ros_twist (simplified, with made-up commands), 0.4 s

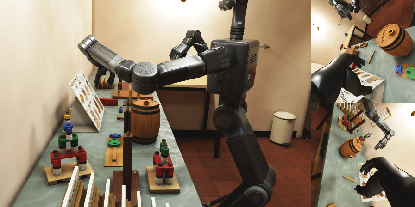R 360 -140 342, 34 12 -93, -3 99 11, 39, tips 15 20 124, 24 73 126, 6 74 126, -10 40 66, -21 39 60. L 504 346 297, 28 -12 -95, 16 98 -8, 67, tips 15 -6 125, 24 -88 126, 6 -88 126, -10 -40 66, -21 -40 59. Base. Camera -344 1406 602, 45 -85 -28, -87 -48 5

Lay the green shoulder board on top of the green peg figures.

right_twist: {linear: {x: 0.001, y: 0.000, z: 0.000}, angular: {x: 0.00, y: 0.00, z: 0.00}}
right_gripper: {position: 0.039}
right_thumb: {thumb_x: 0.000, thumb_y: 0.000, thumb_z: 0.000}
right_index: {index_x: 0.000, index_y: 0.000, index_z: 0.000}
right_middle: {middle_x: 0.000, middle_y: 0.000, middle_z: 0.000}
right_ring: {ring_x: 0.000, ring_y: 0.000, ring_z: 0.000}
right_little: {little_x: 0.000, little_y: 0.000, little_z: 0.000}
left_twist: {linear: {x: -0.059, y: 0.019, z: -0.193}, angular: {x: 0.19, y: 0.19, z: -0.62}}
left_gripper: {position: 0.073}
left_thumb: {thumb_x: 0.000, thumb_y: 0.000, thumb_z: 0.000}
left_index: {index_x: 0.000, index_y: 0.000, index_z: 0.000}
left_middle: {middle_x: 0.000, middle_y: 0.000, middle_z: 0.000}
left_ring: {ring_x: 0.000, ring_y: 0.000, ring_z: 0.000}
left_little: {little_x: 0.000, little_y: 0.000, little_z: 0.000}
cmd_vel: {linear: {x: 0.000, y: 0.000}, angular: {z: 0.000}}
